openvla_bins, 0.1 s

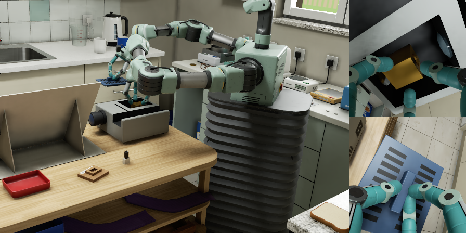R -281 -182 1983, -54 84 0, -50 -32 80, 7, tips 0 -18 145, 6 5 144, -6 6 143. L -164 -69 1857, -5 93 36, -78 18 -59, 44, tips 0 27 145, 29 -13 146, -29 -13 146. Base. Camera 703, 6 -94 -35

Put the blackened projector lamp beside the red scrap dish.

131 129 125 128 127 128 36 128 128 128 128 128 128 128 128 128 128 129 113 125 128 134 98 128 129 129 128 128 128 128 128 128 128 128 128
